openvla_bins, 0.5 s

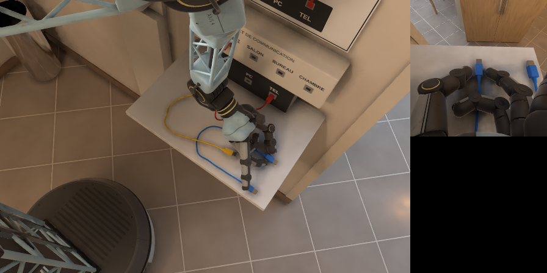R 179 51 952, 62 69 38, -61 73 -32, 23, tips 0 -23 175, 30 125 156, 0 23 178, -30 -26 120. Camera 1780, 2 -42 -91

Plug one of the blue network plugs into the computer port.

128 128 128 128 128 128 21 128 130 129 128 128 128 128 122 126 128 128 128
